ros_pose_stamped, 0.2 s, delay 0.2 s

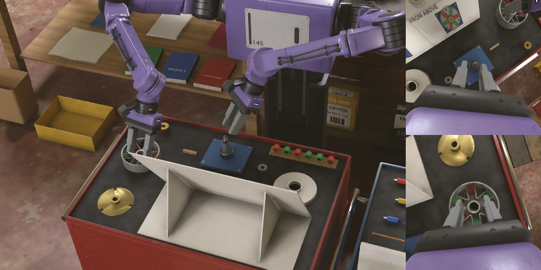R 564 -290 44, 48 -8 -87, -18 -98 0, 46. L 476 -34 126, 37 -36 -86, -71 -71 -1, 30. Base. Camera 1761 472 1403, -66 -31 -69, -35 93 -8
right_pose: {position: {x: 0.5645, y: -0.2902, z: 0.0435}, orientation: {x: 0.964, y: -0.087, z: 0.249, w: 0.021}}
right_gripper: {position: 0.0460}
left_pose: {position: {x: 0.4756, y: -0.0338, z: 0.1258}, orientation: {x: 0.890, y: -0.371, z: 0.246, w: 0.097}}
left_gripper: {position: 0.0297}
base: {forward: 0.0000, left: 0.0000, turn_left: 0.000}

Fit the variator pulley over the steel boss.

right_pose: {position: {x: 0.5647, y: -0.2896, z: 0.0424}, orientation: {x: 0.964, y: -0.086, z: 0.250, w: 0.021}}
right_gripper: {position: 0.0210}
left_pose: {position: {x: 0.4542, y: 0.0770, z: 0.1317}, orientation: {x: 0.820, y: -0.514, z: 0.216, w: 0.130}}
base: {forward: 0.0001, left: 0.0000, turn_left: 0.000}
